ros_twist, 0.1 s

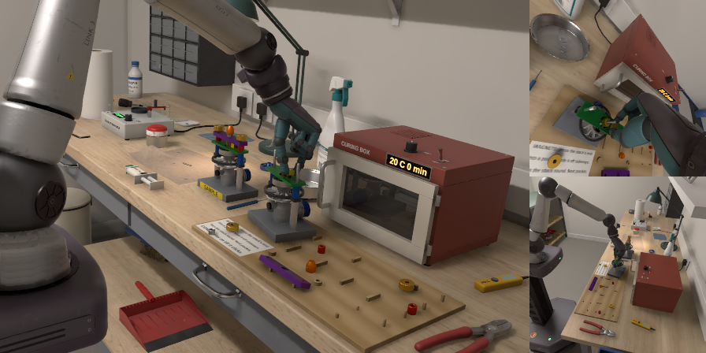R 574 83 142, -20 -15 -97, 95 -26 -16, 1, tips 15 36 124, 16 58 126, 7 46 63, -10 43 55, -22 42 50. Base. Camera -97 -702 456, 58 75 -31, 80 -59 7

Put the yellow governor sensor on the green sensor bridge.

twist: {linear: {x: 0.005, y: 0.006, z: 0.001}, angular: {x: 0.00, y: 0.00, z: 0.00}}
gripper: {position: 0.000}
thumb: {thumb_x: 0.000, thumb_y: 0.000, thumb_z: 0.000}
index: {index_x: 0.000, index_y: 0.000, index_z: 0.000}
middle: {middle_x: 0.000, middle_y: 0.000, middle_z: 0.000}
ring: {ring_x: 0.000, ring_y: 0.000, ring_z: 0.000}
little: {little_x: 0.000, little_y: 0.000, little_z: 0.000}
cmd_vel: {linear: {x: 0.000, y: 0.000}, angular: {z: 0.00}}
